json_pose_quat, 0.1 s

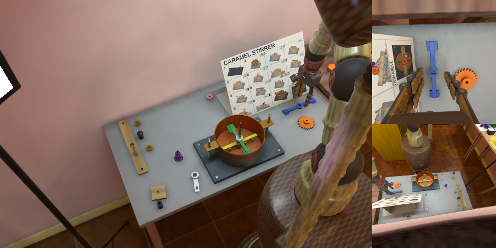R 433 -414 858, 0 0 -100, -98 20 0, 51. Camera -149 565 2067, 52 -31 -79, -59 -81 -7
{"arm": {"position": [0.433, -0.414, 0.858], "rotation": [0.000, 0.632, -0.775, -0.001], "gripper": 0.051}}

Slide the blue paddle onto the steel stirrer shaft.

{"arm": {"position": [0.433, -0.414, 0.857], "rotation": [0.000, 0.632, -0.775, -0.002]}}
